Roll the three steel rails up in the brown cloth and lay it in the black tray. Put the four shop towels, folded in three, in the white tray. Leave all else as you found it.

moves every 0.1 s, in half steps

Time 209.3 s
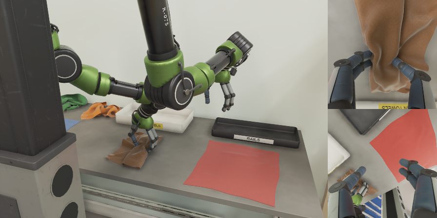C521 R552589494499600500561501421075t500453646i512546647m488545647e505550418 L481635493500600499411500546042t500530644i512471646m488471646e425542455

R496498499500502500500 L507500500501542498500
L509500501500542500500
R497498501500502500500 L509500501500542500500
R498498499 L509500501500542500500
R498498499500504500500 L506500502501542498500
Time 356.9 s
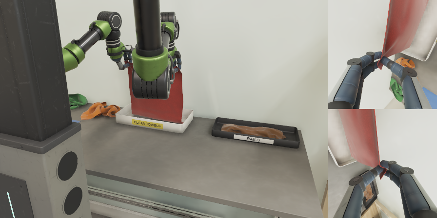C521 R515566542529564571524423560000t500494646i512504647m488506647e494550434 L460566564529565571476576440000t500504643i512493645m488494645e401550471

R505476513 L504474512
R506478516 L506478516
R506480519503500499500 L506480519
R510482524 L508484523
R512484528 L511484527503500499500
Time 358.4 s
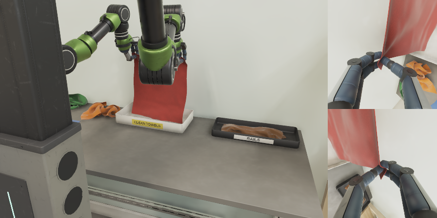C521 R522560559529563572524422558000t500494646i512504647m488506647e497544451 L467560581529563572476577441000t500504643i512493645m488494645e410544486

R511502527497500501500 L511502527
R511502527 L511500527
R510500524 L510502524
R510502521 L508500523
hold
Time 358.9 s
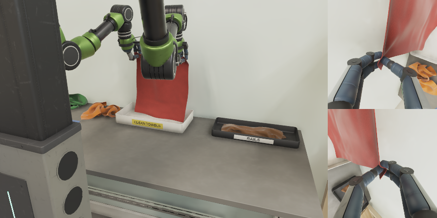C521 R524560565529564571524423559000t500494646i512504647m488506647e499542456 L469560587528564571476577441000t500504643i512493645m488494645e413541490

L503500507
hold
hold
hold
hold
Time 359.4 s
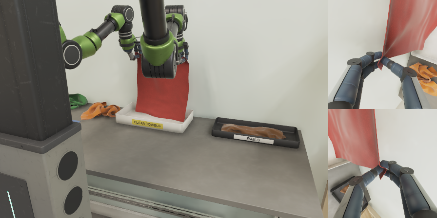C521 R525560566529564571524423559000t500494646i512504647m488506647e499541456 L470560588528564571476577441000t500504643i512493645m488494645e413541491

hold
hold
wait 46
R500492500 L498492499
R501484503 L499484502
R501478506503500499500 L499476504501500498500
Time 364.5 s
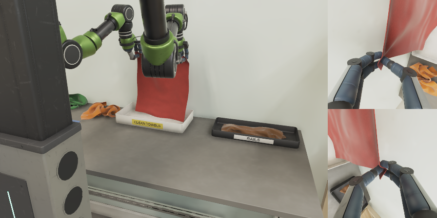C521 R525559566529564571524423559000t500494646i512504647m488506647e499541457 L470559589528564571476577441000t500504643i512493645m488494645e413541491

R503474507 L501474506
R504476508 L502476508
R506478509 L503480509501502498500
R505482511501500498500 L505484511
R506486512 L505486511
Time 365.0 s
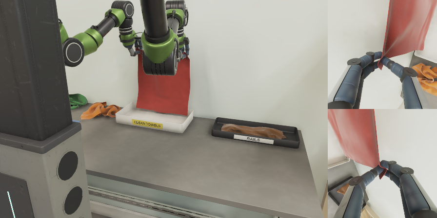C521 R526556568529563572524422559000t500494646i512504647m488506647e499540459 L471556591530563572476577441000t500504643i512493645m488494645e414539493

R505490513 L504488512
R505492511 L504492512
R503494507
hold
hold
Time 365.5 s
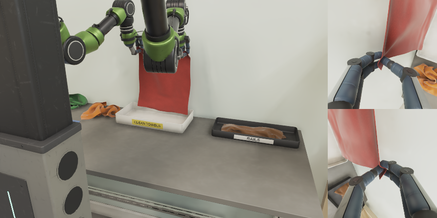C521 R527554571529563572523422558000t500494646i512504647m488506647e500538461 L472555593530563572476577441000t500504643i512493645m488494645e415538495

hold
hold
hold
hold
hold
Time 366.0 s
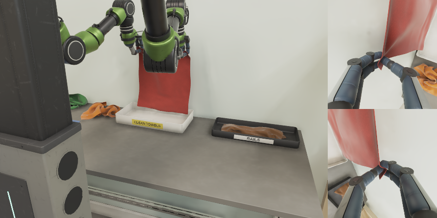C521 R527554571529563572523422558000t500494646i512504647m488506647e500538462 L472555593530563572476577441000t500504643i512493645m488494645e415538495

hold
hold
hold
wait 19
R499502497 L499502497
R499506497 L499506497500498500500
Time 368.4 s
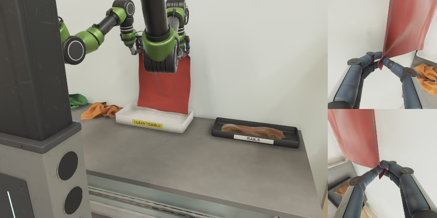C521 R527555571529563572523422558000t500494646i512504647m488506647e500538462 L472555593530563572476577441000t500504643i512493645m488495645e415538495

R499512497 L499508497
R499512497 L499510497502498501500
R501514496 L498512496
R501512496 L498512496
R498512492499502502500 L496512492
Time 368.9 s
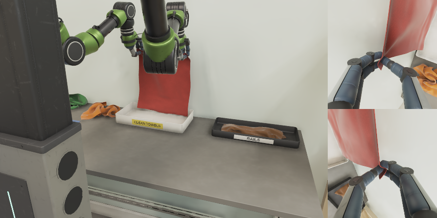C521 R527557570529563572523422558000t500494646i512504647m488506647e500539461 L472557593529563572476578442000t500504643i512493645m488495645e415539495

R496512488 L494512488
R493512483 L491512482497500501500
R490512479497500501500 L490510479
R490510476 L490510476
R489512473 L489512473
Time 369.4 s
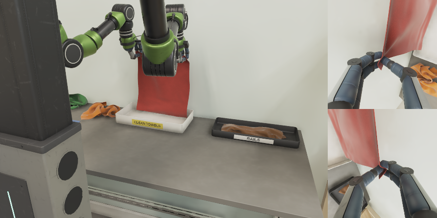C521 R525560567529564571524423559000t500494646i512504647m488506647e499540458 L470560589529564571476577441000t500504643i512493645m488495645e414540492

R489512470 L488514472
R487512469 L487512469
R487512469 L487512469
R488514468 L486514468
R489514470 L486512471
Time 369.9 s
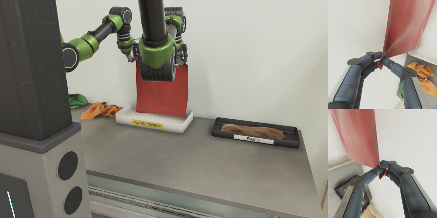C521 R523563562529564571524423560000t500494646i512504647m488506647e498543453 L468562584529564571476577441000t500504643i512493645m488495645e411543488

R489514470 L488514472
R489514473 L488514475
R491514474499500502500 L490516476499500502500
R490516476 L490516476
R490514479 L490514479497500501500
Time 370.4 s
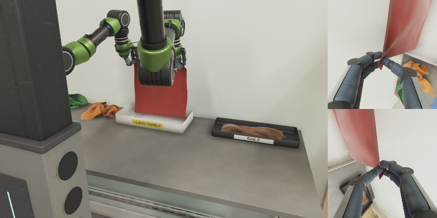C521 R521566557529565571525424560000t500494646i512504647m488506647e497545448 L466565579528564571476577440000t500504643i512493645m488495645e409545483

R492516480 L490514479
R492514480 L491514482
R493514483 L493514483
R493512485497500501500 L493512485
hold
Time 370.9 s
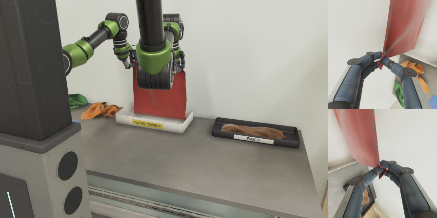C521 R520569554528565570525424560000t500494646i512504647m488506647e496547445 L465568576528565570476576439000t500504643i512493645m488495645e407546480

R497504493
R499500494500500500500
hold
hold
hold
hold
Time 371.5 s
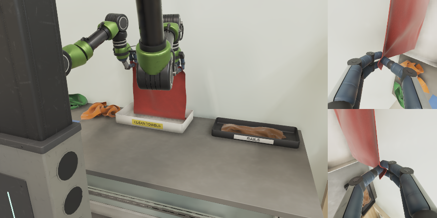C521 R520569554528566570525425561000t500494646i512504647m488506647e496547444 L465569576528565570476576439000t500504643i512493645m488495645e407547480

hold
hold
hold
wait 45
R499504494 L497504493499500502500
R497506491 L495508489
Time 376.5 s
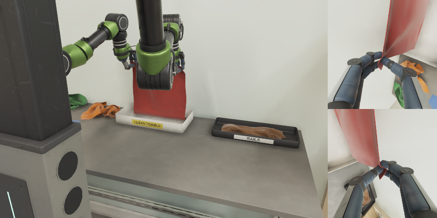C521 R520569554528566570525425561000t500494646i512504647m488506647e496547444 L465569576528565570476576439000t500504643i512493645m488495645e407547480

R496510488 L495512487
R495512487 L493512485
R494514484 L493512485
R494516484497500501500 L493514485499500502500
R494516484 L493516483
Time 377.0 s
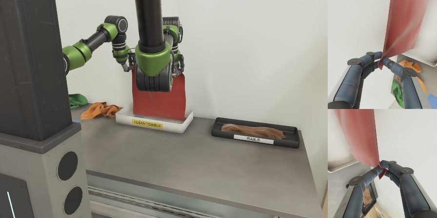C521 R519572552528566570525425561000t500494646i512504647m488506647e495548442 L464571574528566570475575439000t500504643i512493645m488495645e405548478

R494516484 L493518483497500501500
R494518484 L493518483
R494518481 L493518483497500501500
R494520481 L493520483
R492520480497498501500 L492520480
